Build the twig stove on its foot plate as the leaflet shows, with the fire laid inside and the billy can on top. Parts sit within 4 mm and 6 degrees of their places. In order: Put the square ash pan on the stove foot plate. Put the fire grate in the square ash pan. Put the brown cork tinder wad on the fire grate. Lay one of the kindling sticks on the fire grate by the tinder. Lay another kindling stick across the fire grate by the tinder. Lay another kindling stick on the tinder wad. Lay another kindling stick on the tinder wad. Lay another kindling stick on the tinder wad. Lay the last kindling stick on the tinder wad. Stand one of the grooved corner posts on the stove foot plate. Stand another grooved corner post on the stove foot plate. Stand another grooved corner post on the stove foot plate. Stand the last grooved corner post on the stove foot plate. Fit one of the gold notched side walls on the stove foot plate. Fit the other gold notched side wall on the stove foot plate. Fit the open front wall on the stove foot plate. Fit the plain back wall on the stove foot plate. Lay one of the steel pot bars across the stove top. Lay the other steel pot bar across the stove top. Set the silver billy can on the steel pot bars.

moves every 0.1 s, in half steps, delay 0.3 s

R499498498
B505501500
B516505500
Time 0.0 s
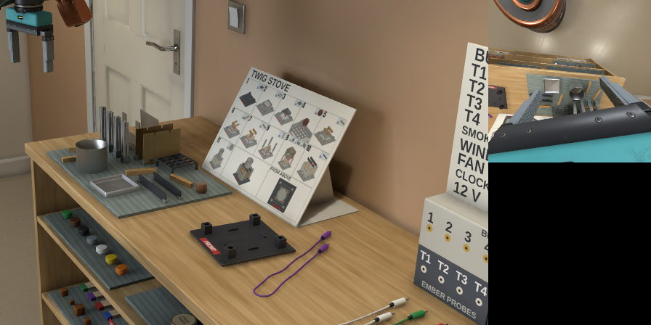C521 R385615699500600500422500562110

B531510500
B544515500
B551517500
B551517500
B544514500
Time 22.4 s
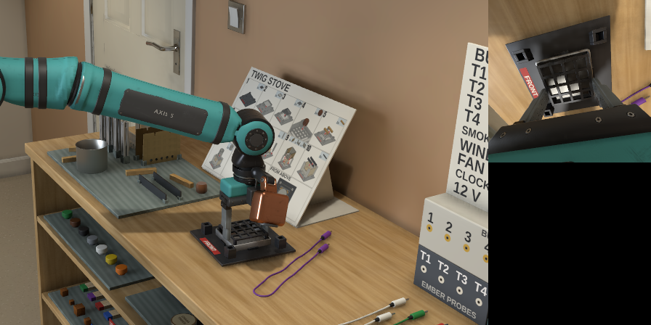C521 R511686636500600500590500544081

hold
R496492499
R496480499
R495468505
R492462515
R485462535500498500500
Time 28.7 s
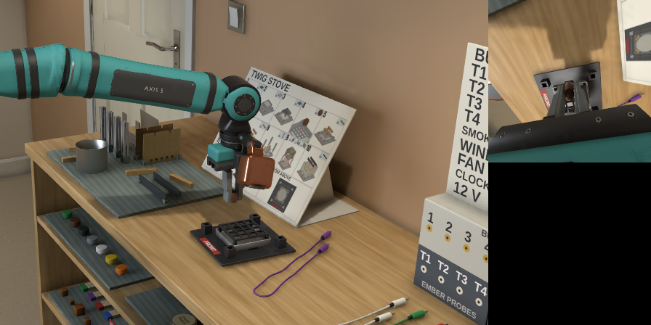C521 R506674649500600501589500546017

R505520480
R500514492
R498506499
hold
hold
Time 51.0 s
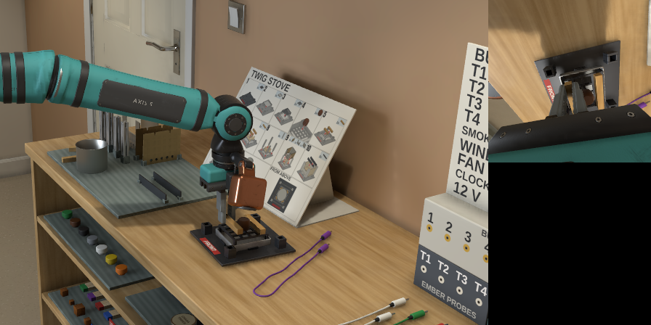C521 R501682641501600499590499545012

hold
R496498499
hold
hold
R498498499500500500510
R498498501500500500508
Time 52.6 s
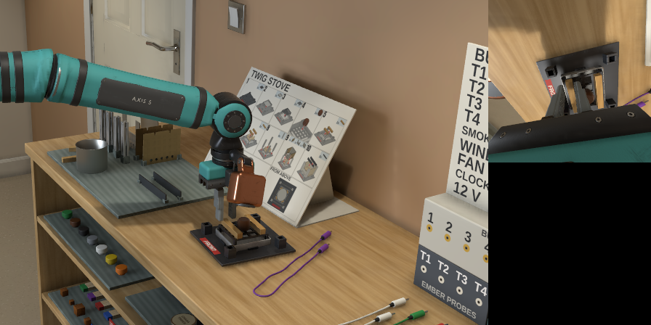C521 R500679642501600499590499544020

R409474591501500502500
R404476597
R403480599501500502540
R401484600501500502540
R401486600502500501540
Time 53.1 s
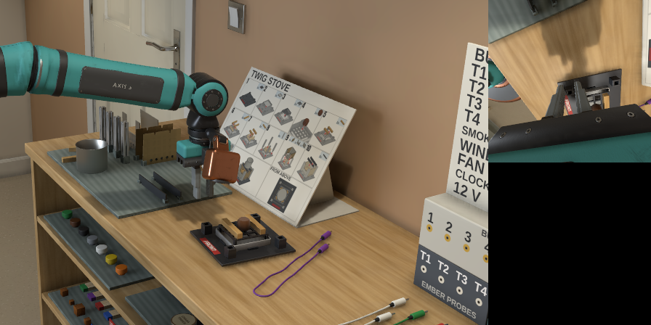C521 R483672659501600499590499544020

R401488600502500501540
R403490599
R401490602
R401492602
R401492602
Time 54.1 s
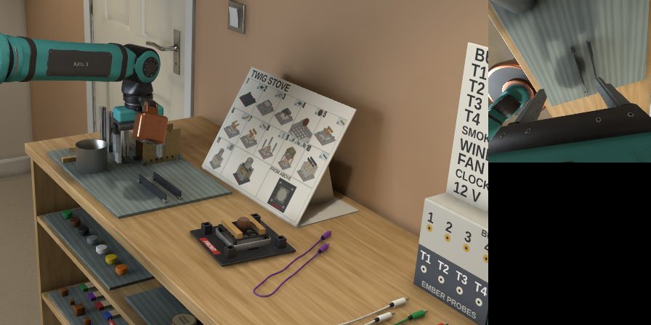C521 R443669701501600499590499544094

R403502601
R403504601
R403506599
R403508599
R404510597
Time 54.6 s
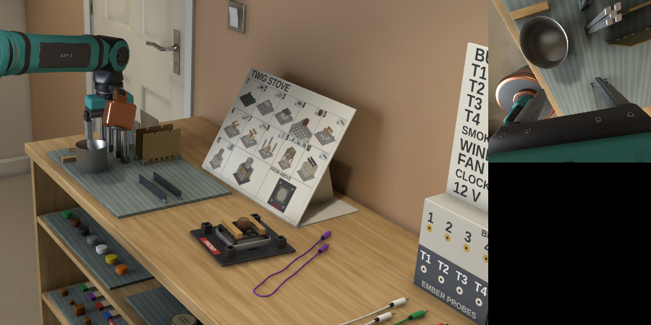C521 R424669720501600499590500545094

R412516588
R426520576
R445528557
R466532534
R482534517
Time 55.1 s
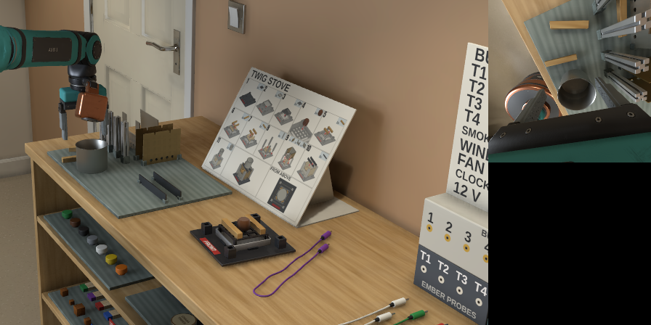C521 R403672742501600499589500545094

R493534504
R498526501
hold
hold
hold
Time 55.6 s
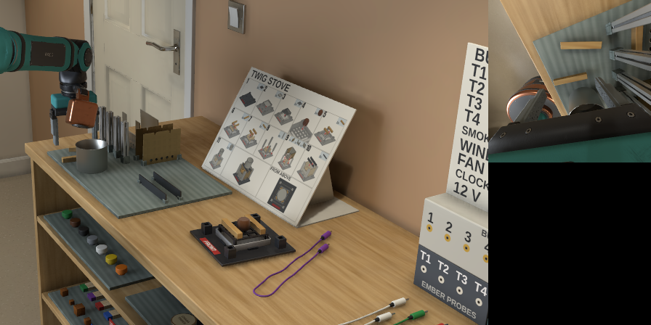C521 R398679747500600500589500545094

hold
R501498498
hold
R503498495
R505498495
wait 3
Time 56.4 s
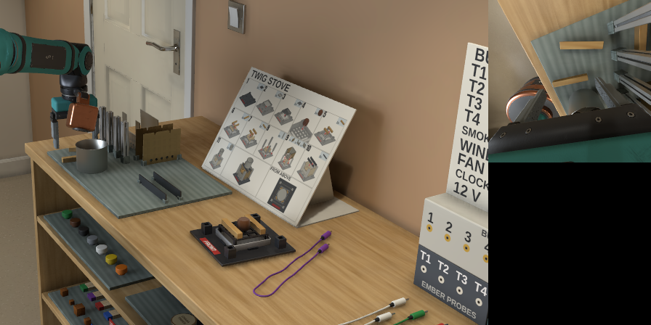C521 R399680747500600500589500545094

R499508498
R498520499
R498534501
R499540498
R499538498
R501530498
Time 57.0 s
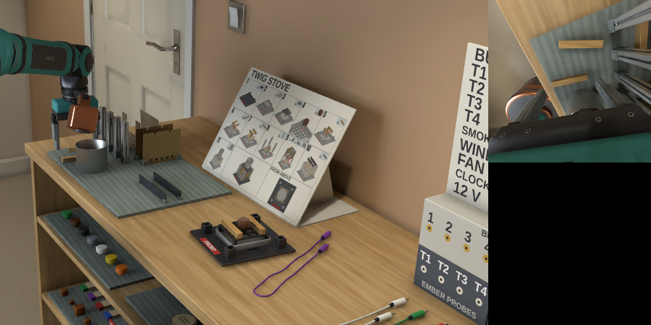C521 R399682747500600500589500545094

R499520498
R501514498
R499508498
hold
hold
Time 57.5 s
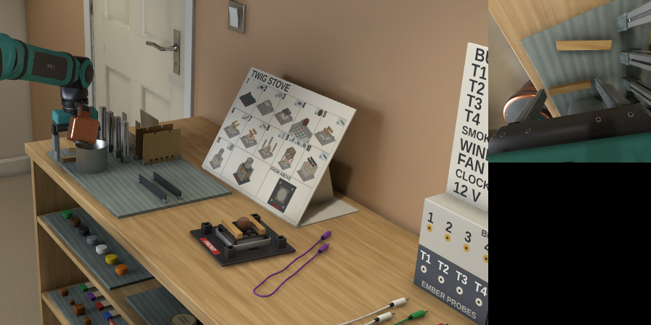C521 R399689747500600500589500545094

R501498498500500500474
hold
hold
hold
hold
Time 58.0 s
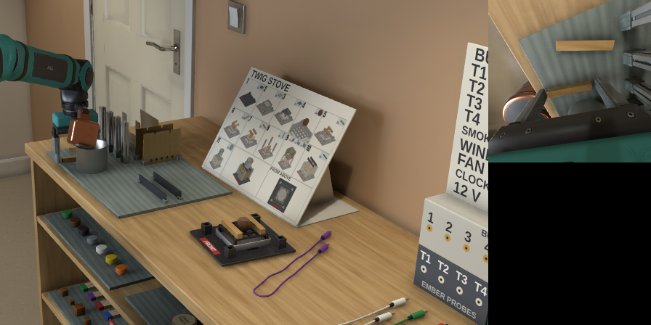C521 R399690747500600500589500545079

hold
hold
R499496496
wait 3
R499488498
R499480498
R499464498
R499452498
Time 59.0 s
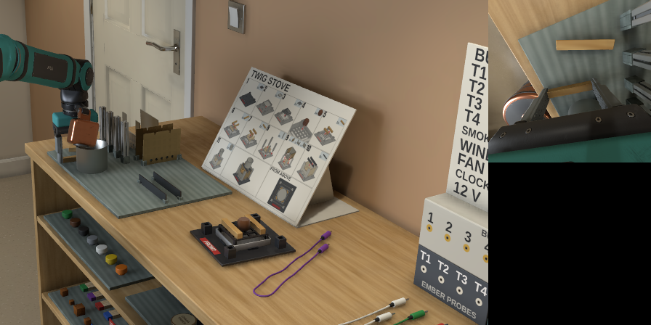C521 R399690747500600500589500545079

R499432498
R501418498
R502418493
R509426489
R526440472
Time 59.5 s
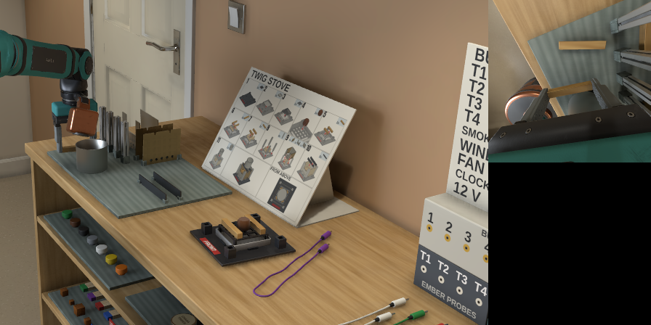C521 R399679747500600500589500545079

R545450454
R567460434
R583466419
R591474409
R596480405
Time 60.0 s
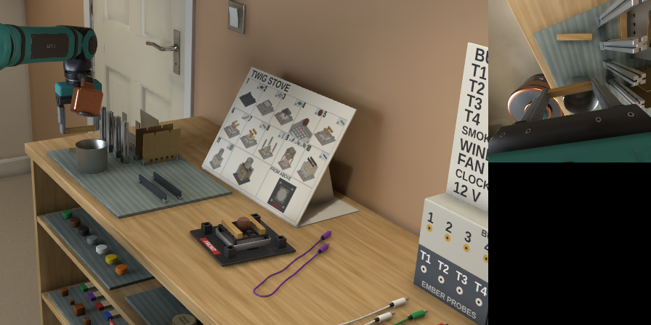C521 R404668742500600500589500545079

R598484403
R600488402
R600492402
R600494402
R598496403
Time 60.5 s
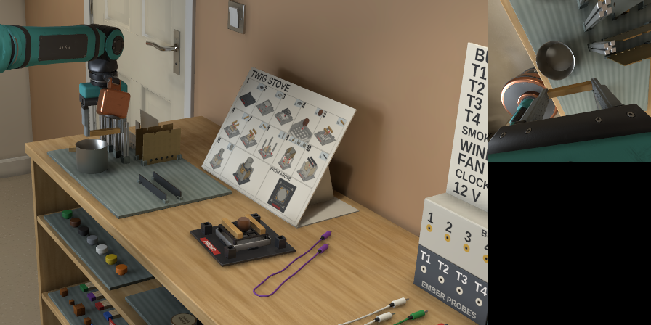C521 R425663722499600500589501545079

R598496403
R600498402
R600500402
R600502402
R598504403
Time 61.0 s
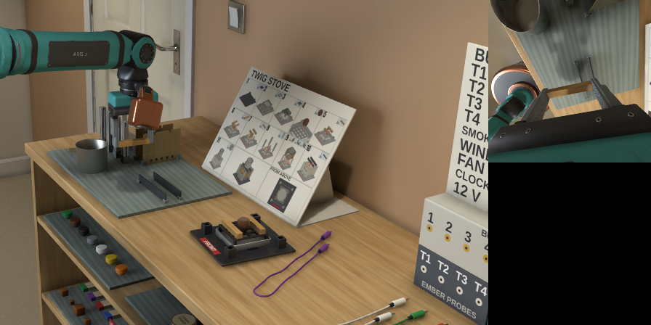C521 R444662704499600500589501545079

R598506403
R600508404
R600508404
R600510404
R598510403
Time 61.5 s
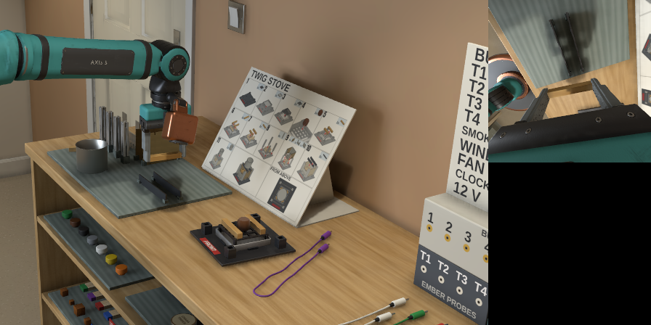C521 R467663682499600501589500545079

R598512403
R596516403
R596518405
R590522411
R582524419
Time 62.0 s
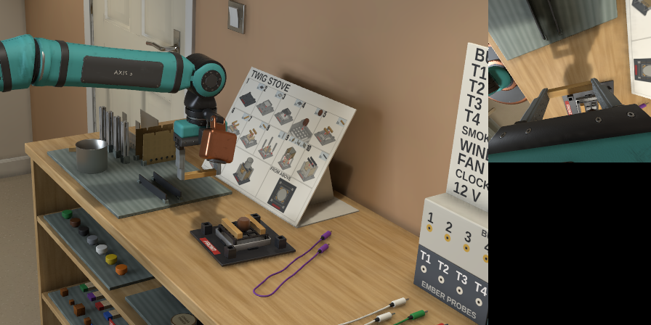C521 R486666664499600501589500545079

R565526436
R549526451
R527526472499500498500
R513524486
R503516495
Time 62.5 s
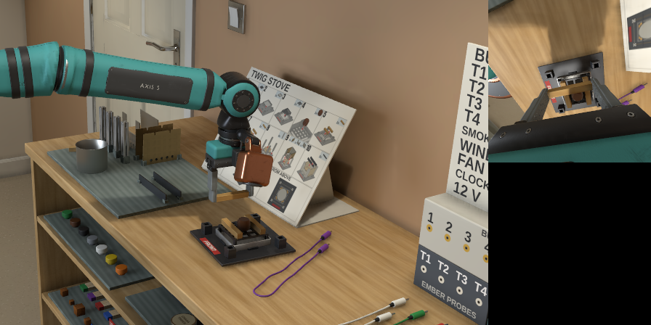C521 R505671646499600500589501545079

hold
hold
hold
hold
hold
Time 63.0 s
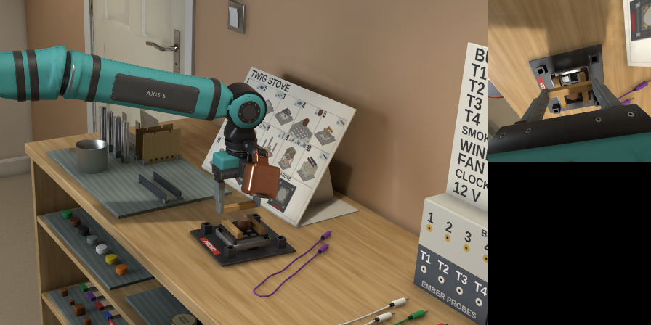C521 R507675644500600500589500545079

hold
R496498501
hold
hold
R496496501
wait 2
R498506501499502498500
R500516500
R500522500498502499500
R498522501
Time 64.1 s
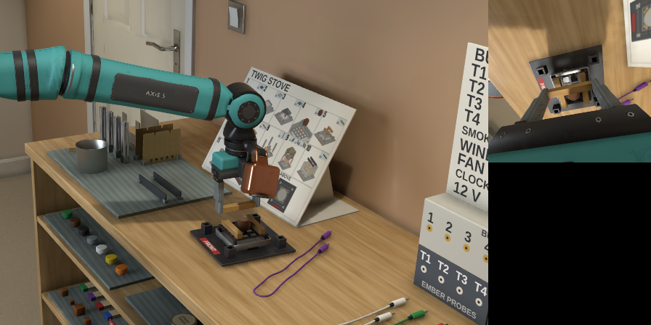C521 R507675645500600500589500545079

R498518501
R498512499
R498506499
hold
hold
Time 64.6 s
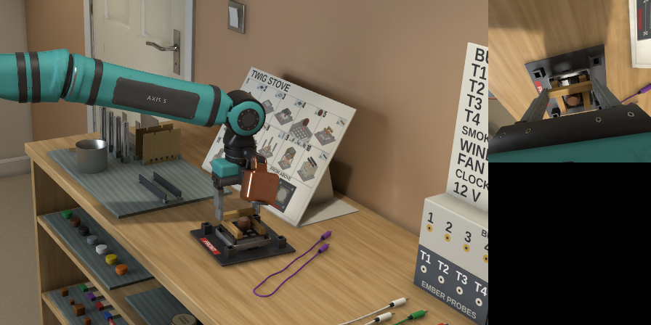C521 R507680645501600499590500544079

hold
R498498501500500500510
R498498501500500500509
hold
hold
R496490499
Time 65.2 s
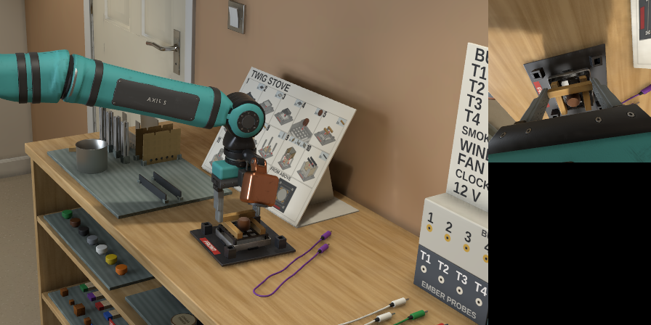C521 R507680645501600499590500544089

R496478499
R494468502
R490462509501496498500
R479462520501492498500
R461462540501486496500
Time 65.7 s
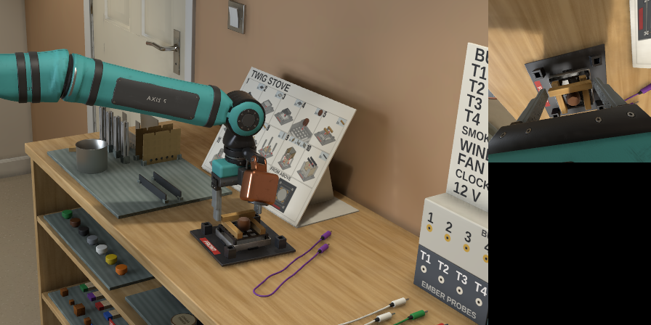C521 R507678645501600499590500544088

R443462557502482493500
R427462574502476491500
R416464585501472489500
R410468593501470489500
R408472596501470487460
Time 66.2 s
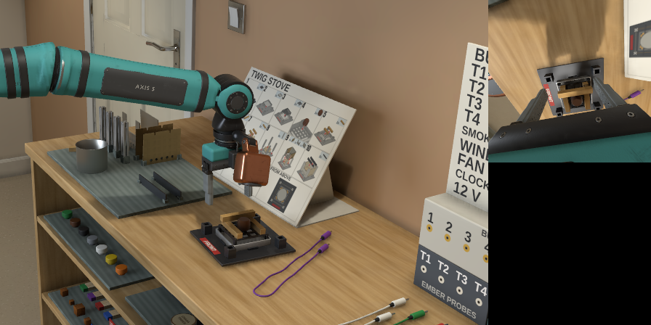C521 R498671653504600500585496553088

R408474596501470489460
R408476596501468487460
R406478596501468487470
R406480596501468487500
R406482596501470487500
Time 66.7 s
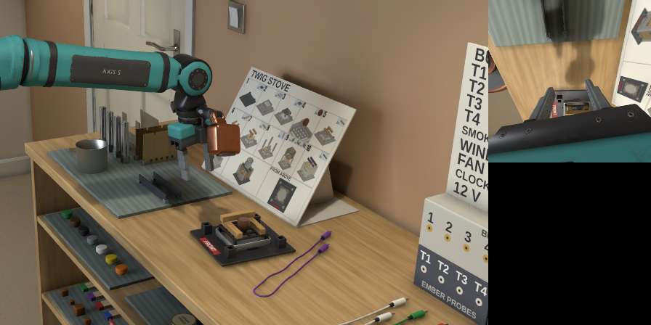C521 R480665673513599502570490570040

R406484596499470490500
R406486596499470488500
R406486596497468488500
R406488596497468488500
R406490596497468488500
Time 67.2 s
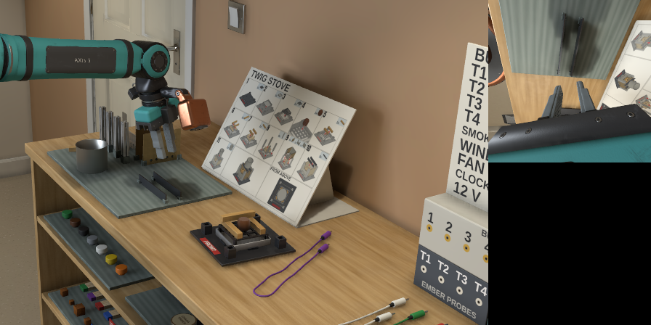C521 R460662693521598504552485584028

R408492596497470488500
R408494596496470487500
R407494598496470487500
R407496598494470487500
R407500598494470487500
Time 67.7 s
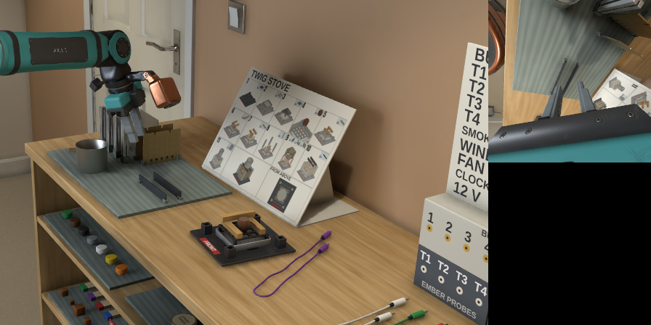C521 R441660714530595506530484594028

R408504596492470488500
R408506596492470488500
R408508596492470488500
R408514596492472488500
R408520594492472486500
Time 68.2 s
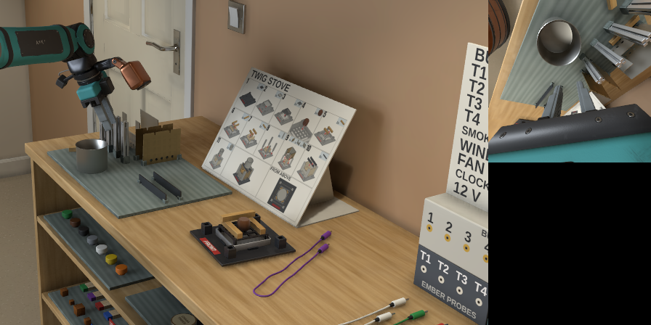C521 R421660734538592509507488599028

R410528593492472486500
R414538588490474488500
R423548581491476490500
R439556565493480491500
R456558545496486493500
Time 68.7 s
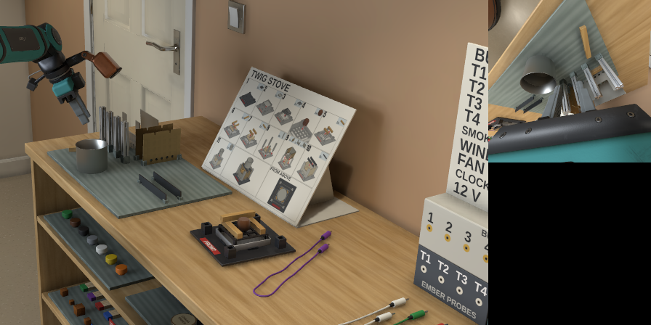C521 R402665754545588511486495599028

R473552524499492496500
R487542512499496498500
R497528503
R499514498
hold
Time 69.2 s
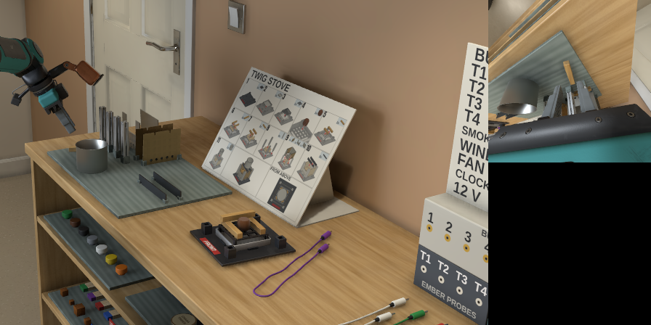C521 R393676764548587512476500597028

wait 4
R503496497
hold
hold
hold
R503508495
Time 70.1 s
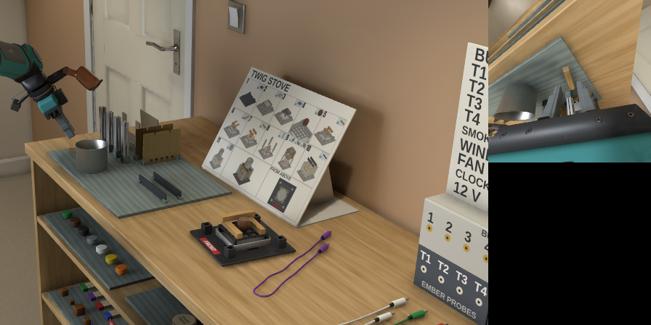C521 R393679764549587512476500597028

R503520495
R503534495
R501538498
R501538498
R501530498
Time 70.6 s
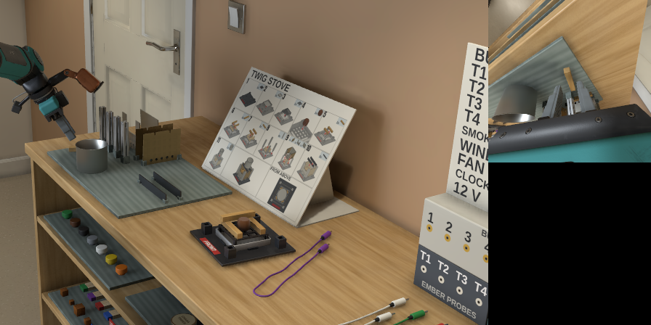C521 R393682764549587512476500597028

R501522498
R499514498
R499508498
hold
hold
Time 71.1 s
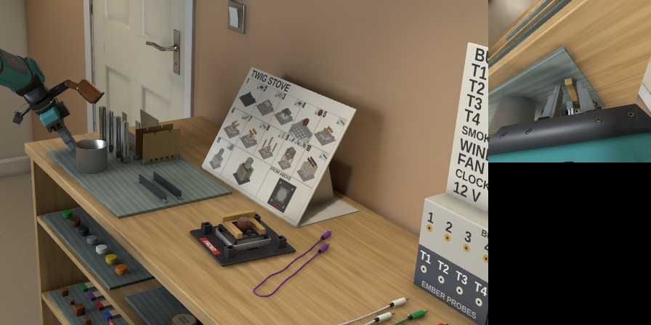C521 R393688764549587512476500597028

R501496496500500500472
hold
hold
hold
R499498498
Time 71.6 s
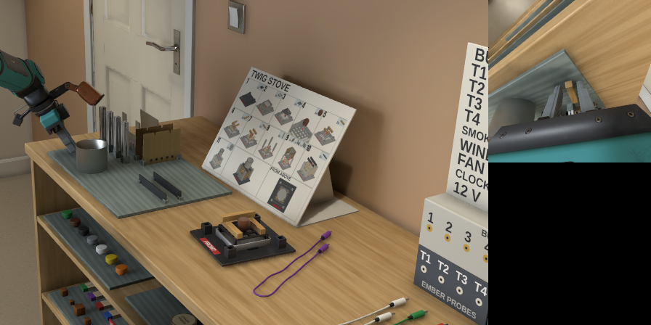C521 R393689764549587512476500597012

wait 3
R501488498
R501478498
R501464498
R499450498
R499428498
R499408498
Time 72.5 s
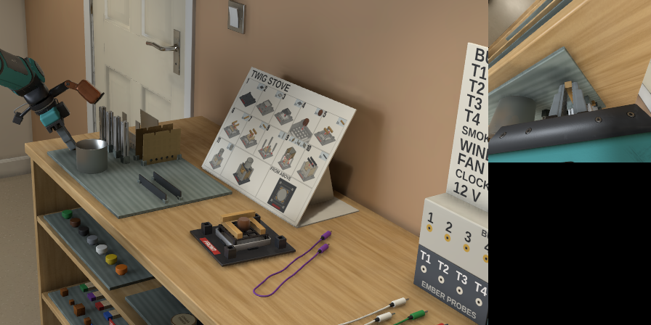C521 R393687764549587512476500597012

R501392498
R503386495
R510392485
R521406471
R541422447500498500500
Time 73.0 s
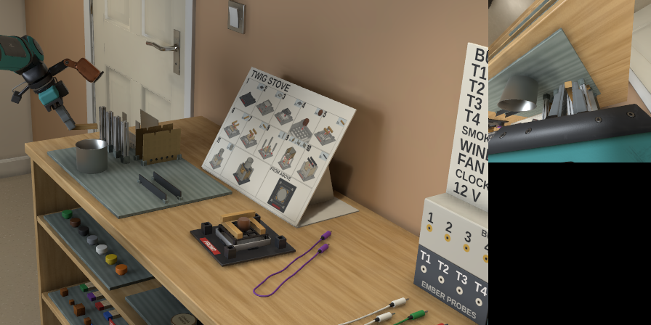C521 R393668764548587512476500597012

R559436428500496500500
R574450407
R582462399500496500500
R585474396499496498500
R587482393499494498500
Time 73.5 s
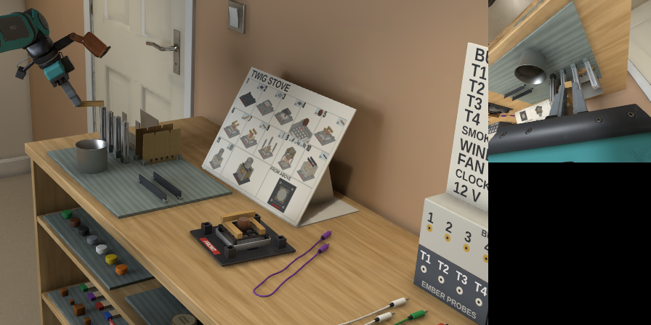C521 R402652753548587513474500597012

R587488393
R586492391502496499500
R586496391502496499500
R586500391
R589502393499496498500
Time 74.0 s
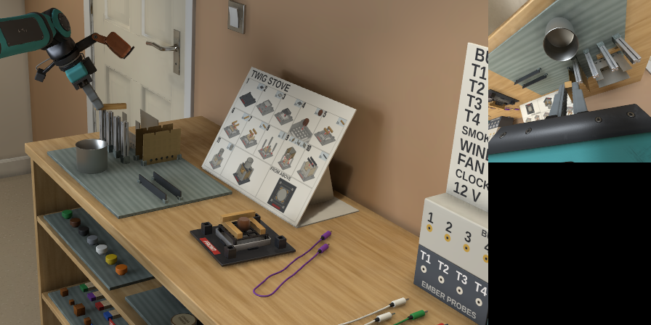C521 R419649734548587515471500596012

R587504393499496498500
R587506393499494498500
R587508393
R587510393499496498500
R587512393499496498500
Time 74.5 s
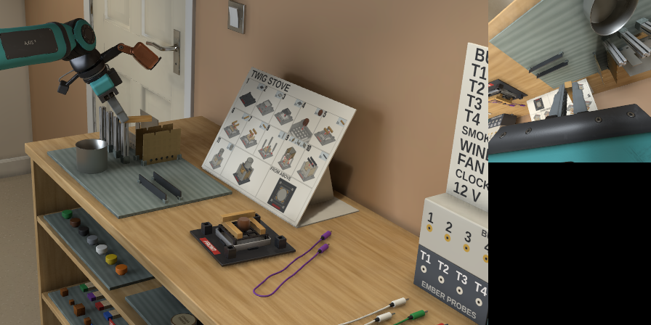C521 R440650709547587517467499594012

R585514394499496498500
R585516394499496498500
R587518393499496498500
R587518393499496498500
R587518393499496498500
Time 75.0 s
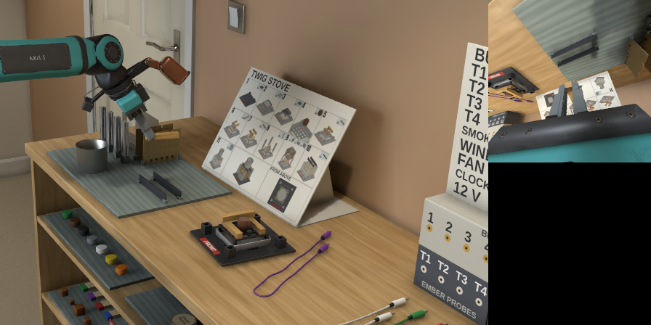C521 R458653687546587519464499593012

R585520396499496498500
R585522396499496498500
R585524396499496498500
R585526396499496498500
R585528396499496498500
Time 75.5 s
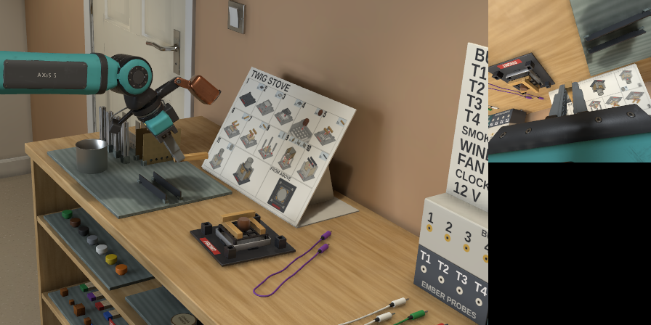C521 R475657668546586521461499592012

R585532396
R586534398498496499500
R579536404
R572536414500496500500
R556534431
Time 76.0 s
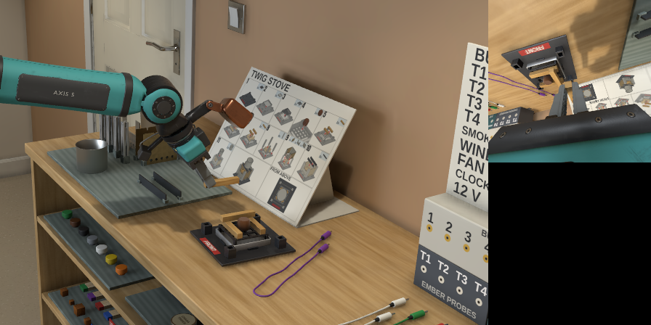C521 R495664644546586522457499591012

R541532447500498500500
R524530468
R512526482
R503516495499500498500
hold
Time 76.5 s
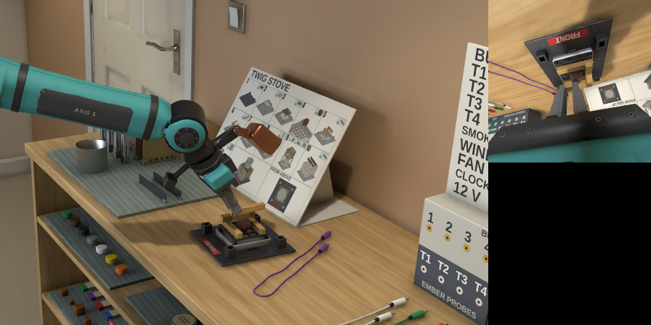C521 R506671630545586523456499590012

hold
R498498499
hold
hold
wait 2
R494496502
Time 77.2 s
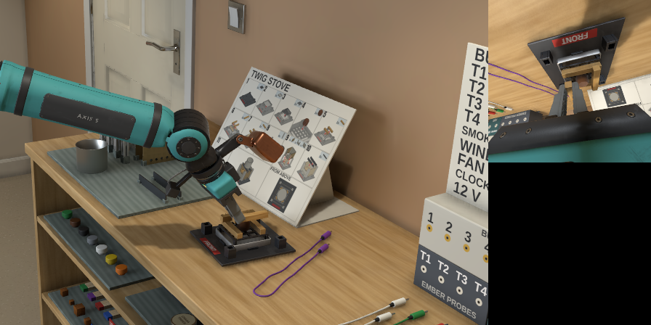C521 R507674629546586523456499590012

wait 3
R498498501
hold
hold
R498506499
R498516499498500501500
R498522499
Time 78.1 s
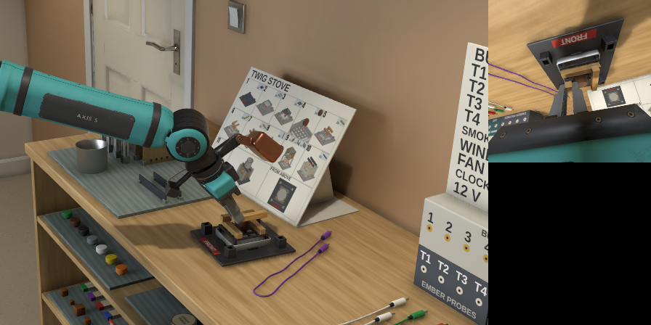C521 R507674629546586523456500590012

R498522501
R498518499
R498514499
R498508499
hold
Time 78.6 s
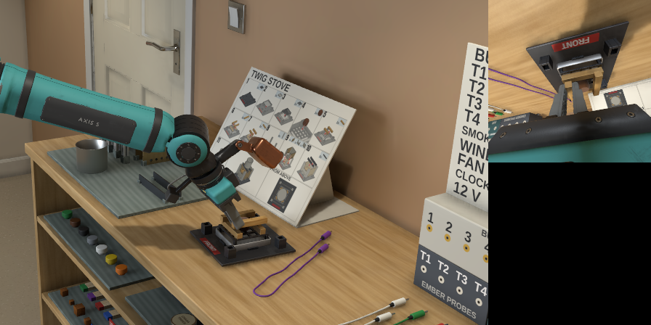C521 R507678629545586522456500590012

hold
hold
R498498501500500500510
R498498501500500500508
hold
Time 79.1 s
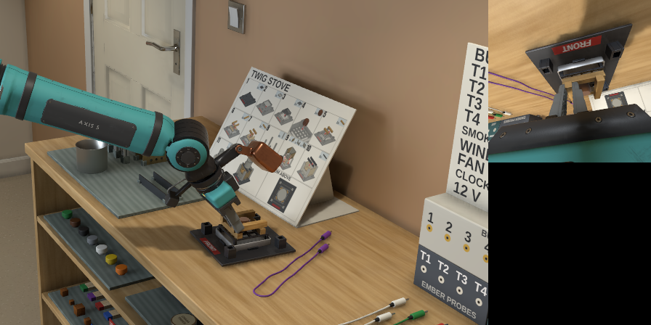C521 R507679629546586522456500590012

hold
R498496499
R498486499
R496472501
R492460508
R487454520
